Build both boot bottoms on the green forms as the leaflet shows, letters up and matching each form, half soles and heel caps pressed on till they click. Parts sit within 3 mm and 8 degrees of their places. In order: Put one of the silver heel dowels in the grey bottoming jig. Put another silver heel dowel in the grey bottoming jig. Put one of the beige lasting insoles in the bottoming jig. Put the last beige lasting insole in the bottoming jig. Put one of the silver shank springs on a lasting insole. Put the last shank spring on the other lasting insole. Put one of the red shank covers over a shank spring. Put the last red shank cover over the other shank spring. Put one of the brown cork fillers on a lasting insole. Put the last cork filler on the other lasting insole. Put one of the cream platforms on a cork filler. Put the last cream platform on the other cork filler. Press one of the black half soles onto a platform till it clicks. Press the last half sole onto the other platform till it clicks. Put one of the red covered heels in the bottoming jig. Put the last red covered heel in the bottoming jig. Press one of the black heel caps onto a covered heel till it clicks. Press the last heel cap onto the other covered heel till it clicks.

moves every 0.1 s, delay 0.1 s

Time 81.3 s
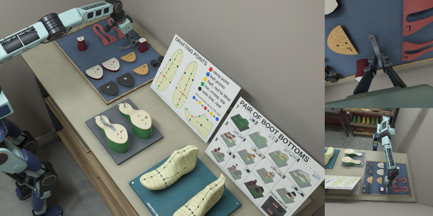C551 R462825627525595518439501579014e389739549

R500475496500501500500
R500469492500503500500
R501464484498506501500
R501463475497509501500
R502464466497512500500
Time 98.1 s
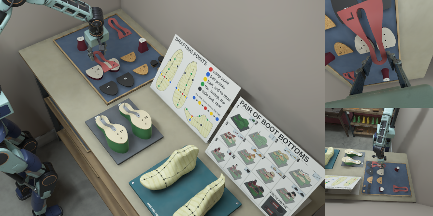C551 R425805578488597523420504441052e368687533

R508497447495500497500
R507498448496500497500
R507498447496500498500
R507499447496500498500
R508499447496500498500e498495487
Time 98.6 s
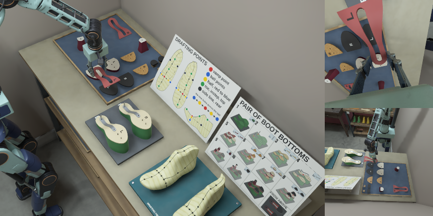C551 R429804549493598516420504440052e366681523

R507499448496500498500
R507499449496500497500
R507500447496500497500
R507501448496500498500
R507502448496500498500
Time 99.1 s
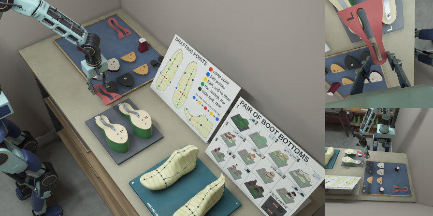C551 R433804520497599510420504440052e366678515

R507502451496500497500
R506502456496500497500
R505503463497500498500
R505504470497500499500
R504504477498500499500e505503498
